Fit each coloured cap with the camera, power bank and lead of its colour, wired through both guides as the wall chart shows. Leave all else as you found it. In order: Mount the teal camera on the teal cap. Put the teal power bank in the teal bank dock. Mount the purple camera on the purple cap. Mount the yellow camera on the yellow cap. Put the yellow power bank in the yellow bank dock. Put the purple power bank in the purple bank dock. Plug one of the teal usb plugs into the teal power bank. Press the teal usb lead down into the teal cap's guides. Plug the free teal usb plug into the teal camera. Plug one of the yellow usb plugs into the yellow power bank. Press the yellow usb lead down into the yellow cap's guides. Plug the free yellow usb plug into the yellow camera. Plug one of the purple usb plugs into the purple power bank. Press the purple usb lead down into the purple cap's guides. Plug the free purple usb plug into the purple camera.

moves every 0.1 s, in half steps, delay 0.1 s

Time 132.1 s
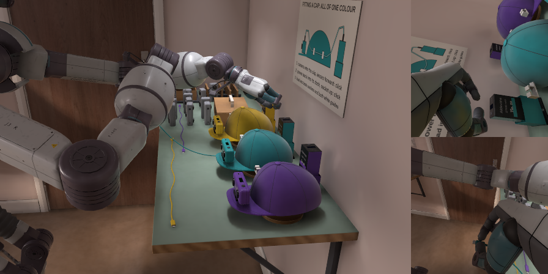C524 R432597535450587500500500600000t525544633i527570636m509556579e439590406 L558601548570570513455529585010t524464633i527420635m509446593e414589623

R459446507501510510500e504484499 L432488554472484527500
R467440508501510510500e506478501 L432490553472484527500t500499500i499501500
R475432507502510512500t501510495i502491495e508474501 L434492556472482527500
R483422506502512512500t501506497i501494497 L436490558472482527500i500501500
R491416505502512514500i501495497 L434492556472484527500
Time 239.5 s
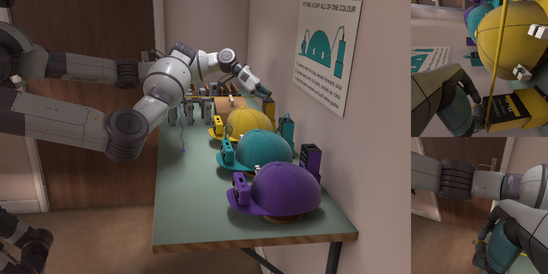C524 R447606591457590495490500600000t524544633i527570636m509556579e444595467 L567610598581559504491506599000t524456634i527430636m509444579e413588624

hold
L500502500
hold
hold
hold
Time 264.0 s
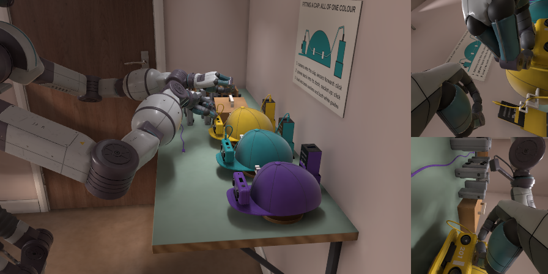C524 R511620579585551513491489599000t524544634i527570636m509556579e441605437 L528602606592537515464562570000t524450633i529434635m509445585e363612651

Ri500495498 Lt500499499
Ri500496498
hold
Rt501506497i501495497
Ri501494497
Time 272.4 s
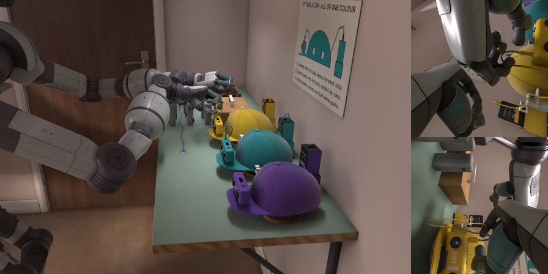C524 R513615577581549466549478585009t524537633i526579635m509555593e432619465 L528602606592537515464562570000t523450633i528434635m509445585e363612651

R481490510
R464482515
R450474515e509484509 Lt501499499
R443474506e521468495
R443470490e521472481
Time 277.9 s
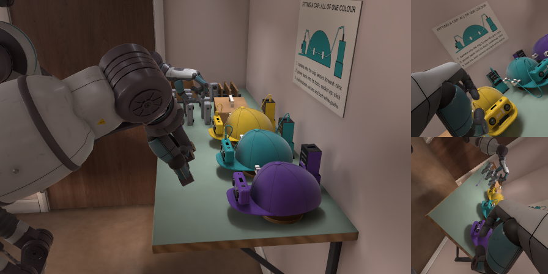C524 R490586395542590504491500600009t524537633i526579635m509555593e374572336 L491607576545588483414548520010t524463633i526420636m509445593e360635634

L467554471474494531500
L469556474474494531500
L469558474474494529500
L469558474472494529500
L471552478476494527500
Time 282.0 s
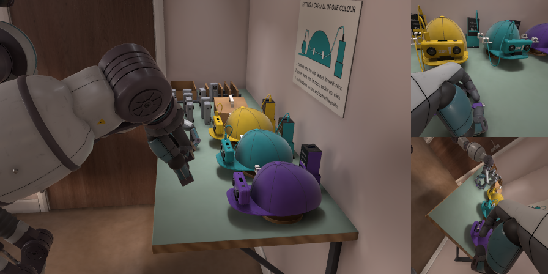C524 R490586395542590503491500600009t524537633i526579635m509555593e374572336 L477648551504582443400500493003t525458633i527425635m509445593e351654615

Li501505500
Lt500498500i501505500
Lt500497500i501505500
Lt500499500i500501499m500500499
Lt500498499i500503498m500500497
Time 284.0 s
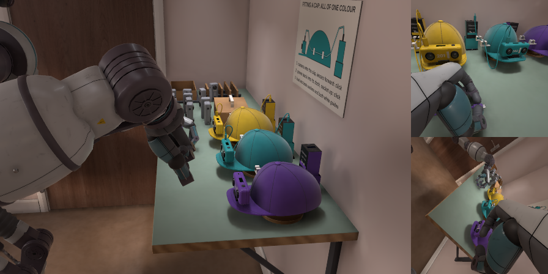C524 R490586395542590503491500600009t524537633i526579635m509555593e374572336 L477643549503582443400500494000t524456633i527430636m509444579e355653615

L498470467500502500500
L497468461
L498468455500502500500
L500464454500504500500
L501464450500504500500
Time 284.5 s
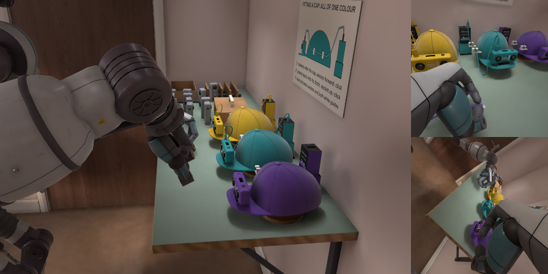C524 R490586395542590503491500600009t524537633i526579635m509555593e374572336 L477636540503582443400500495000t524456633i527430636m509444579e362652611

L503464446500504500500
L506466442500504500500
L508462441500504500500
R500500500 L508462441500504500500
L508462439498504500500
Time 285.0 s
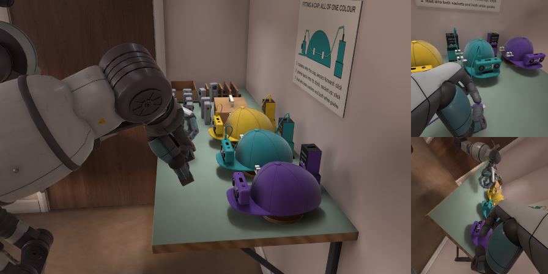C524 R490586395542590503491500600009t524537633i526579635m509555593e374572336 L478627526501582443400500499000t524456633i527430636m509444579e374651604

L508462439498506500500
L508462437500506500500
L510460439500506500500
L510460437500506500500
L510460437500506500500t502494497
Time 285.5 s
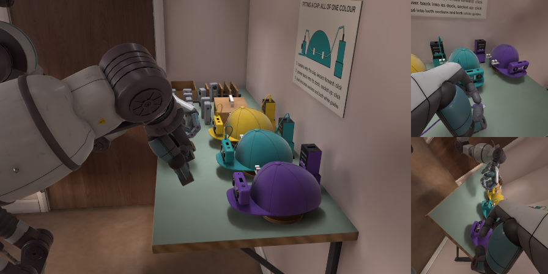C524 R490586395542590503491500600009t524537633i526579635m509555593e374572336 L480617510498582443400500503000t524456633i527430636m509444579e387648595

L509460435500506500500i501505497
L510458437500508500500
L510458437500508500500t501495498
L510456439500508500500
L508454439500508500500
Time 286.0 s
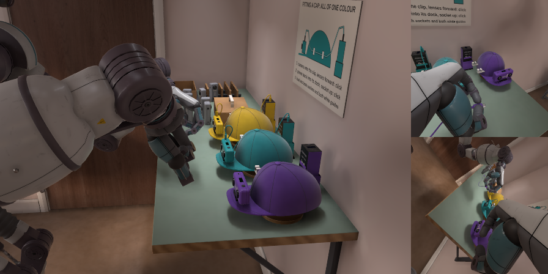C524 R490586395542590503491500600009t524537633i526579635m509555593e374572336 L482607494494582443400500510000t525456633i528430636m509444579e400641584

L510448439498510498500e557450483
L508444437498510498500e561438498
L510442441500510500500t501494497i501506497e563424510
L508440441500512500500t501493497i501507497e561424500
L511440445500512500500t501492496i501508496e558418506
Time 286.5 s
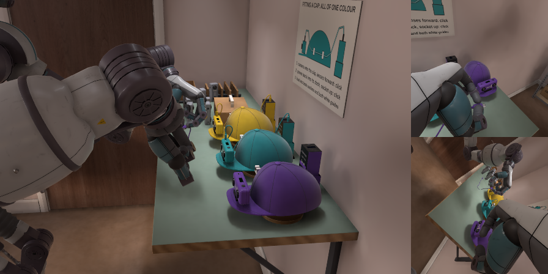C524 R490586395542590503491500600009t524537633i526579635m509555593e374572336 L484593479489582444402500518000t525456633i528430636m509444579e416626581

L513442451498512500500t501491496i501509495e550426501
L517444466498510500500t502489495i502510494e543426508
L520450483498510500500i502511494e535432513
L524460499498508500500e524446515
L523468511498506500500t502488494
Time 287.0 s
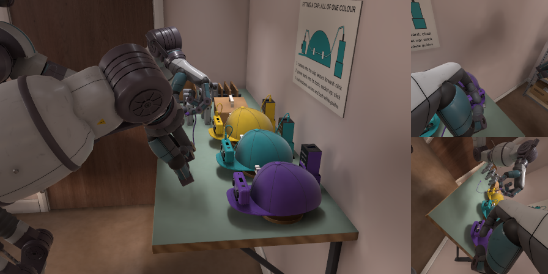C524 R490586395542590503491500600009t524537633i526579635m509555593e374572336 L488580469484582446404500528000t524456633i527430636m509444579e426608583

L518480513t502490495i502510494m500500499
L515486512500502500500t501493497i501506496
L509492507t502495498i501505497
L503496504
hold
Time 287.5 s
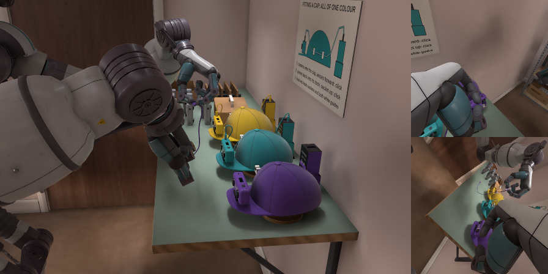C524 R490586395542590503491500600009t524537633i526579635m509555593e374572336 L492576472483582446405500530000t525456633i527430636m509444578e427605583

hold
hold
hold
hold
hold
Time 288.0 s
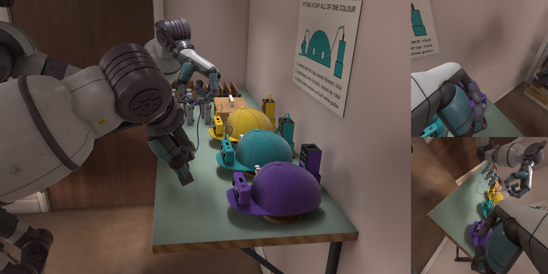C524 R490586395542590503491500600009t524537633i526579635m509555593e374572336 L492576472483582446405500530000t525457633i527430636m509444578e427605584

hold
Le502486516
Le505462541
Le504440559
L500498500t500493497i501506497e504432561
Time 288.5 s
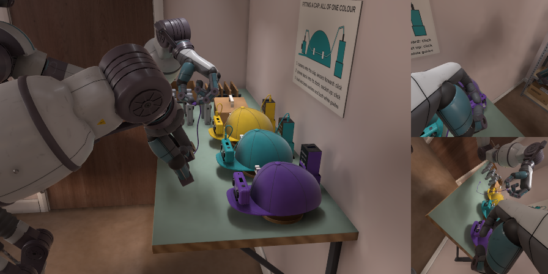C524 R490586395542590504491500600009t524537633i526579635m509555593e374572336 L492576472483582446405500530000t525457633i527430636m509444578e428599590

Lt501492496i502507496e502430557
Lt501491496i502509496e501430555
Lt502490495i502510495e499426550
Lt501489495i501511494e498424546
Lt502488494e496424542
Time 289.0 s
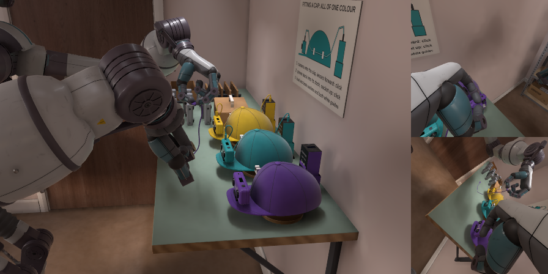C524 R490586395542590504491500600009t524537633i526579635m509555593e374572336 L492576472483582446405500530000t525456633i528431636m509444578e428581603

Le495422540
Le497442526
hold
Lt502490495i502509494
Lt501493497i501506496
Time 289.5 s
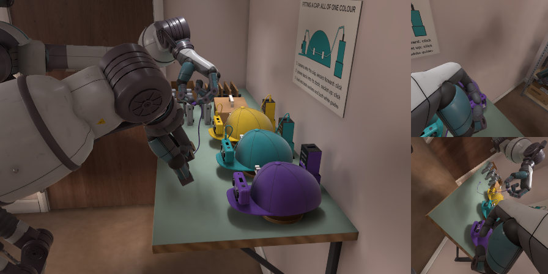C524 R490586395542590503491500600009t524537633i526579635m509555593e374572336 L492576472483582446405500530000t524456633i527430636m509444578e428569608

Lt501494498i501505497
hold
R497502506502500502500
R489518539505510507500 Lt502495497
R478534578511520512500
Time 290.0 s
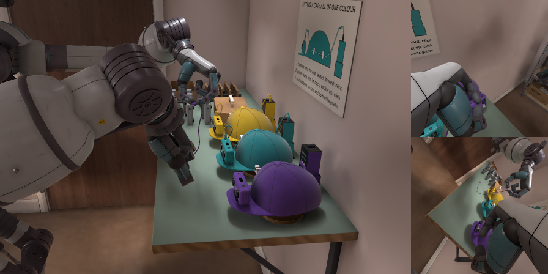C524 R490587395542591504492499600009t524537633i526579635m509555593e374572336 L492576472483582446405500530000t524456634i527430636m509444578e428570608

R470544601514524514500
R468542603514526516500
R468546601514526516500e496504499
R468546601516526516500
R468546601516526514500
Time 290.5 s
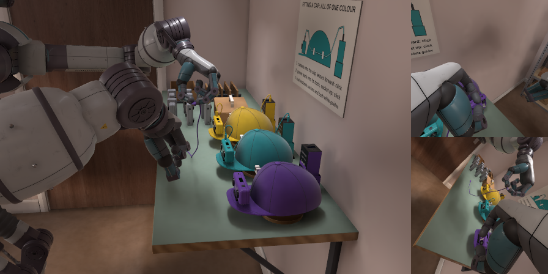C524 R482598420531595505514490598009t524537633i526579635m509555593e373574336 L492576472483582446405500530000t525457633i527430636m509444578e428569608

R468546603516526514500
R468544603516526514500
R468544601516526516500
R470544601516524516500
R472542601516524516500
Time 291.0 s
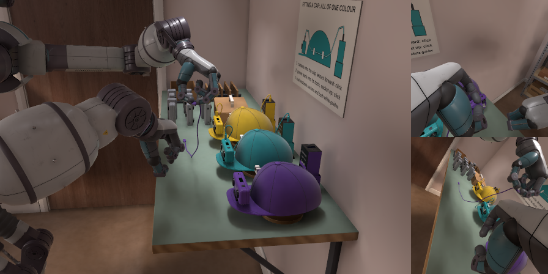C524 R474609445519597511538482591009t524537633i526579635m509555593e377582339 L492576472483582446405500530000t525457633i527430636m509444578e428569608

R474538603516526514500
R476534606514526514500e542544534
R479528608514526514500
R485520609514526516500
R487516611516526516500
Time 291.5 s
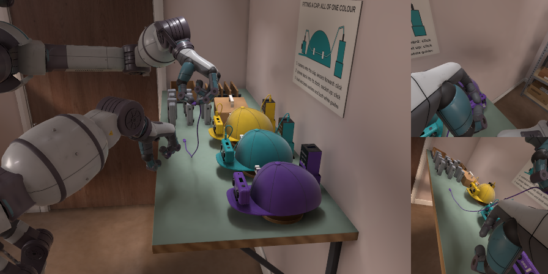C524 R468617472510597520560478577009t524537633i526579635m509555593e389595348 L492576472483582446405500530000t525457633i527430636m509444578e428569608

R489516612516526516500
R489516612514526514500
R489514612514526514500
R489514612514526514500
R489518612514526516500e549570599
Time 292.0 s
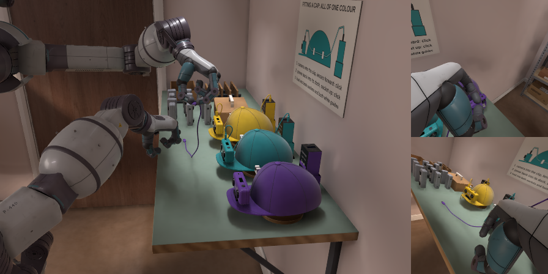C524 R466621500502595531578479558009t524537633i526579635m509555593e403613369 L492576472483582446405500530000t525457633i527430636m509444578e428569608

R489518612514526516500e544568605
R489516612514526516500e537566612
R491518612512526514500e531566617
R497520611512526514500e525562618
R508524608514528514500e518558619
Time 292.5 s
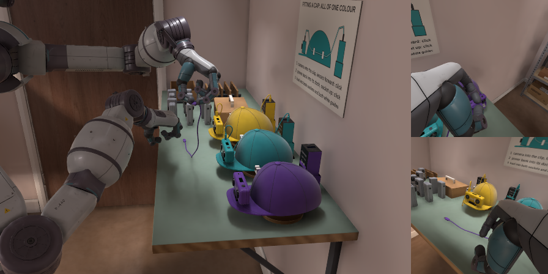C524 R463625528498591542592485537009t524537633i526579635m509555593e412629397 L492576472483582446405500530000t525457633i527430636m509444578e428569608

R516528605514528516500e510552618
R525532602514526516500e507546616
R527532600512524514500e501540611
R529532589511522512500e497534598
R524526574509520509500e495524584
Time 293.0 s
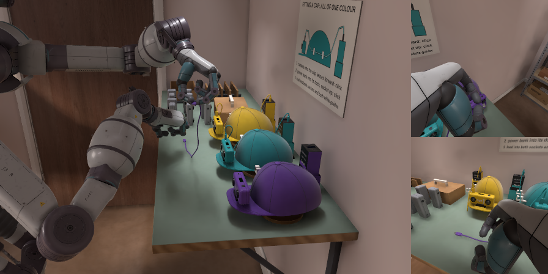C524 R468632555496585553599496515009t524537633i526579635m509555593e414640425 L492576472483582446405500530000t525457633i527430636m509444578e428569608

R519520553507516507500e494518560
R513514536505510505500
R508508517504506503500
hold
hold
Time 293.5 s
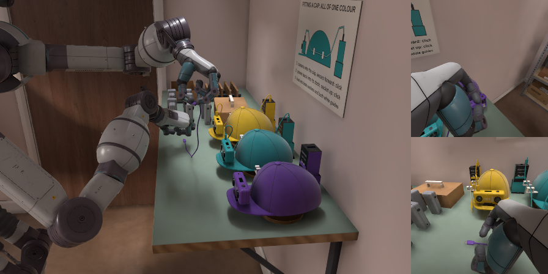C524 R472636566497582557600501504009t524537633i526579635m509555593e413643435 L492576472483582446405500530000t525457633i527430636m509444578e428569608

R500498500
hold
R505508509500496500500t500502500i500499500m500500499
R513522522500492500500t500504499i500497499m500500498
R520532535500488500500t500501499i500499499m500500499
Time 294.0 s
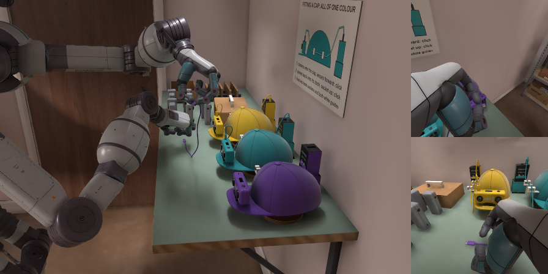C524 R473637567496582557600500507007t524539633i526578635m509555592e414643435 L492576472483582446405500530000t525457633i527430636m509444578e428569608

R523534539500488500500t500499500i500499500m500500501 Lt500494498
R520534533500488498500t500499501
R515532524500490498500i500500501
R510528515e503498504
R507522509500498500500
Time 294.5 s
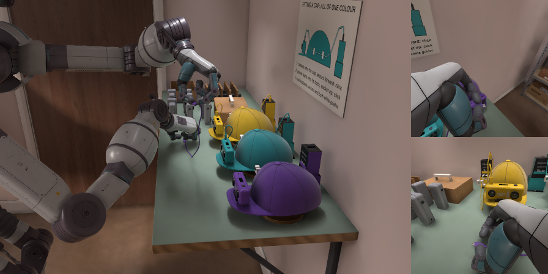C524 R477646575491582557599500516007t524539634i526578636m509555593e415642439 L492576472483582446405500530000t524456634i527430636m509444578e428569608

R503518504
R500514502
hold
hold
R500502500t500499500
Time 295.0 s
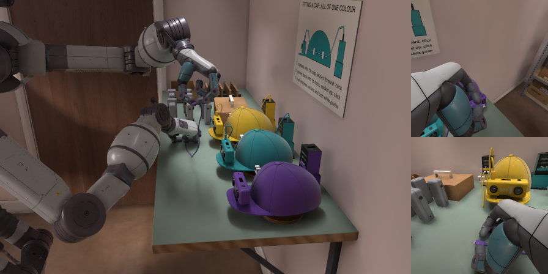C524 R477648575491582557599500516007t524539633i526578636m509555593e415642439 L492576472483582446405500530000t524456634i527430636m509444578e428570608

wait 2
Rt500499500
hold
R500502500
Rt499503500i500496500
Rt500505500i501495500
Ri501495500
Ri501495500
Rt499502500i500495500
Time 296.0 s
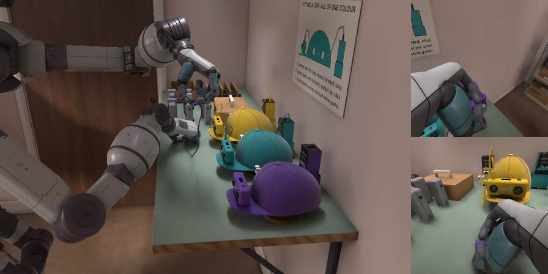C524 R477648575491582557599500516000t525543633i527572636m509555593e414642439 L492576472483582446405500530000t524456634i527430636m509444578e428570608

Rt499502500i500495500
Rt499499500i500499499
Rt500502498i501497497m500500498
Ri501496497m500499496
R500502500t500504499
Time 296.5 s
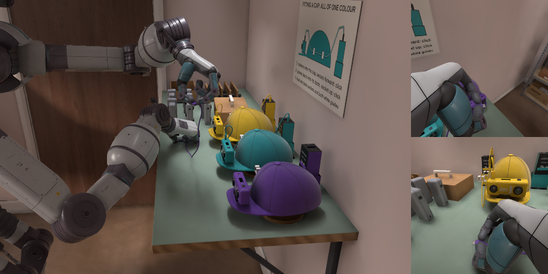C524 R477648575491582557599500516000t525543632i527570635m509555592e415642439 L492576472483582446405500530000t524456634i527430636m509444578e428570608

Ri500495499m500500496
R500502500t500505499i501495498m500500496
Rt500505498i501494497m500500496
Rt500506498m500500496
R500500502t500507497i501493497m500500496
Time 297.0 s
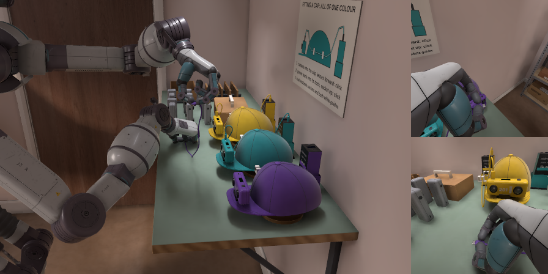C524 R477648575491582557599500516000t524543633i527570636m509554585e415642439 L492576472483582446405500530000t524456634i527430636m509444578e428570608

R500496500t501508497
R500490500500498500500i502492496m500501498 L502500500
R498482498m500501498 L506500497500502498500
R493470495500494498500t501505498i501494497m500501497 L515500492505504495500
R485460492498488498500 L528500486507506491500
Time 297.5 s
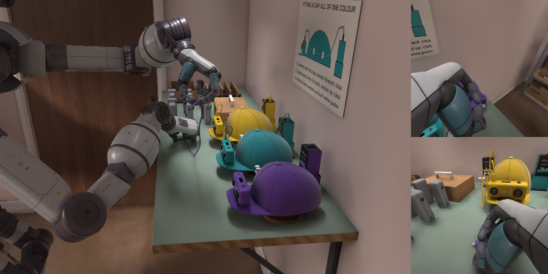C524 R477645575490582556598500518000t524544633i528570636m509555581e416642439 L493576471483583447405501531000t524456634i527430636m509444578e428569607

R478448485498482498500 L543498478512510483500
R473440478498476500500m500500499e529466467 L558498471515514480500e524474455
R468436469498472500500t501506497e530460458 L571500469519516476500t501493496i501507496e527470447
R465432463498468498500t501507497i501493496e530456454 L577500470520518472500t501492496e526470443
R461436457498468498500t502508496i502492495e525460449 L578502474520518470500t502491495i502509495
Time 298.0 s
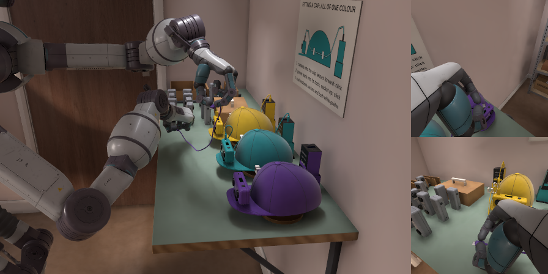C524 R469631569481583552593498537000t524544633i527570636m509555579e422633431 L508576465492591460411512544000t524456633i527430636m509444578e434563595

R462440453498466498500t502510496i502491495 L579502480520518470500t502490495i502510495
R463446447498466498500t502511495i502489494 L579502484522518471500t502489495i502511494
R466450441496466497500t502512494 L576504488522518471500t502488494
R468454435496466499500 L574506492520518470500
R469460431498466500500 L573508496520518470500e512486457
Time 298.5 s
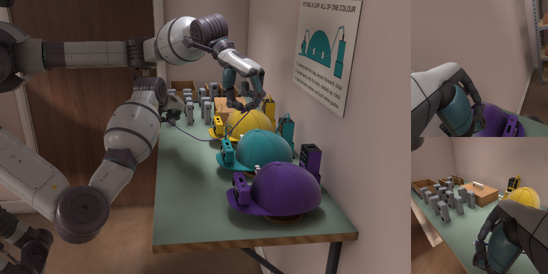C524 R460617555470585543579497562000t524544633i527570636m509555579e426624417 L528577462510597477424523561000t524456633i527430636m509444578e439559581

R471466428498466500500 L570510501520518470500e509484465
R476468422498468498500 L568510503522518471500
R479470418496468497500 L566514507522518471500
R481476417496466499500 L563514508520520470500
R485478413496466499500 L559516514520520470500
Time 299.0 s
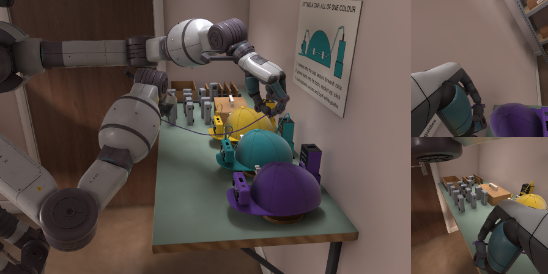C524 R453610536462587532559496581000t524544633i527570636m509555579e425617402 L546580464531595491442527577000t524456633i527430636m509444578e441557572

R490482410498466500500 L556518516520518472500
R492486408498466498500 L554520517520518472500
R495490404496466499500 L552522517522518471500
R499492403496466499500 L548524521522518471500e499506494
R503492402496466499500 L545526524522518471500
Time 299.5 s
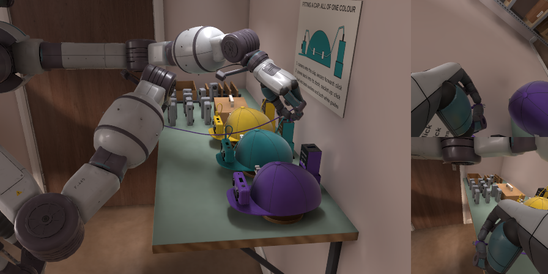C524 R450606512456588519534497594000t524544633i527570636m509555579e420613389 L560585468553585500462523589000t524456633i527430636m509444578e441559568

R507496400496468497500 L543528526520518472500
R512498399496468497500 L539532525520520472500t502492496i502508495
R516500397496466499500 L535532525520520472500t502491496i502509495
R520502398496466499500 L533534527522518473500t500494497i501507496
R522504408496470499500 L529538524520516474500i501506497
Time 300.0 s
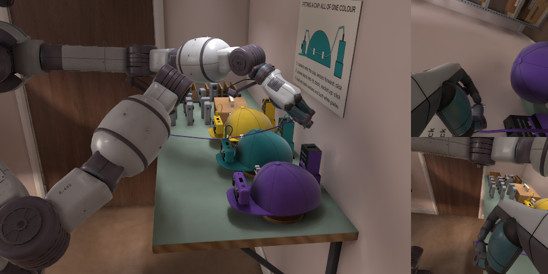C524 R453606487455589505506498600000t524544633i527570636m509555579e416608380 L571592475572570503482514597000t524456634i527430636m509444578e441564568

R523504420496474497500 L525538522517514478500
R520502438496480497500 L522538515512512483500
R520500456496484499500e505482493 L519538511510508487500
R516502474 L516534504505504493500
R513500490498496500500t503508496i502492495m500501499 L512530500
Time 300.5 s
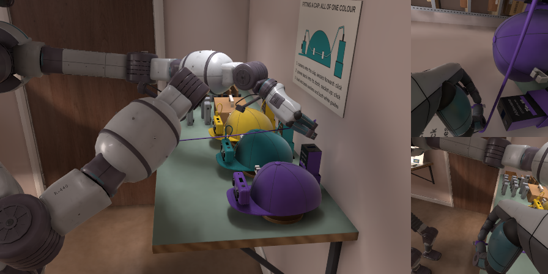C524 R457606472456590496491499600000t524544633i527570636m509555579e416605377 L577601478581559503492505600000t524456633i528430636m509444578e441571567

R506502497t503505498i501494497 L508522497
R504500501 L504514497
Rt502506497 L502506498
hold
hold
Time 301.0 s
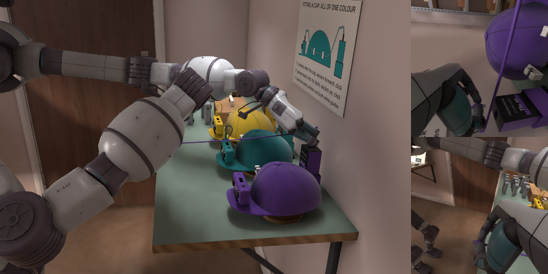C524 R458606472456590496490500600000t525543634i527570636m509556578e417604377 L578604478581559503492505600000t524456633i528430636m509444578e441573564

L500500500500502500500
hold
hold
L500508502498498500500
L501514504494496497500t501495498e501502510
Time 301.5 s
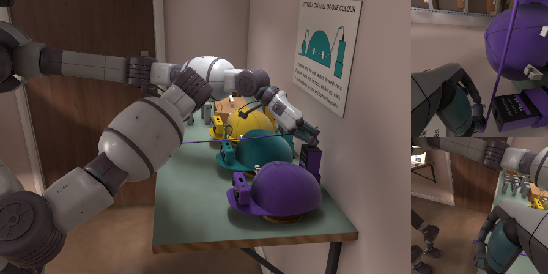C524 R458606472457590496490500600000t525543634i527570636m509556578e417604377 L578604478581559503493506600000t524456633i528430636m509444578e441573564

L501520504492494497500e498508512
L501516504494494497500
L500516500496496499500
L500514500
L500514500i501505497m500500501
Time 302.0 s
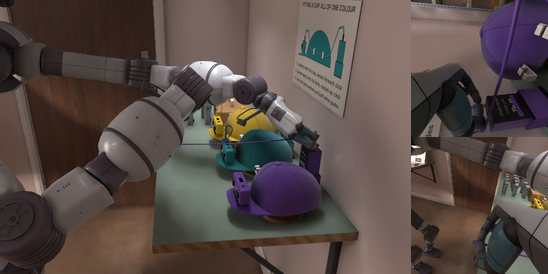C524 R458606472457590496490500600000t525543634i527570636m509556578e417604377 L578609478582558504489510599000t524456633i528430636m509444578e440575566

L500512500
hold
hold
Lt501494498i501506497
R502500500 Lt501495498
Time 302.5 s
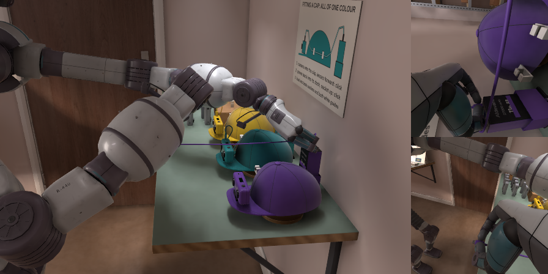C524 R458606472457590496490500600000t525543634i527570636m509556578e417604377 L578610478582558504489510599000t524456633i528430636m509444579e440576566

Lt501494498
Lt501493497i501507496
Li501508496
Lt501492496i501509495
Lt501491496
Lt501492496i501508495m500500501
L502502500t501496498i500503497m500501506
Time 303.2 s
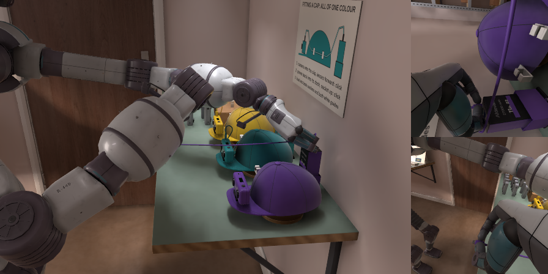C524 R459606472457590496490500600000t525543634i527570636m509556578e417604377 L578610478582558504489510599000t523456633i527430636m509444579e440576566

Lt501501499i500496499m500501510
Lt500503500i499494499m500499509
Li499494500m500500507
Lm500501505
Lt500501500i500499500m500500502
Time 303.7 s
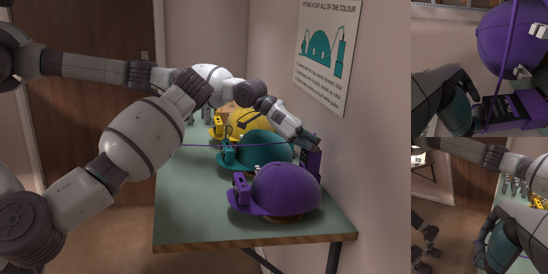C524 R459606472456590496490500600000t525543634i527570636m509556578e417604378 L578611478582558504489510599003t524458633i526424635m509445590e440576566

Lm500500502
L502492500496504499500
L504478501490510501500
L510472503486514502500
L518478504484514502500
